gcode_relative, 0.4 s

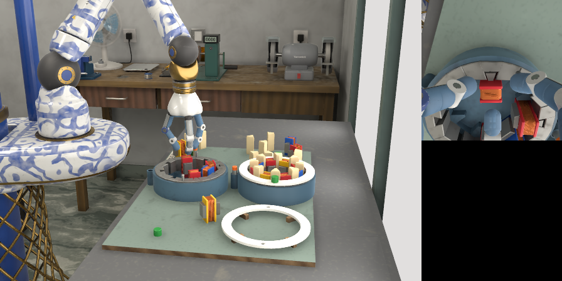R 396 -93 99, 0 2 -100, 95 -31 -1, 36, tips 0 -25 146, 26 14 147, -20 13 146. Base. Camera 420 -1359 528, 3 95 -31, 100 -4 -1

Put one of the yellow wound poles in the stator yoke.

G91 G1 X-12.4 Y82.1 Z19.3 A-0.7 B-0.2 C-7.2 S36.5
M100 (thumb) 0.0 -1.3 -0.2
M100 (index) -3.2 -0.8 0.0
M100 (middle) -1.1 0.0 0.6
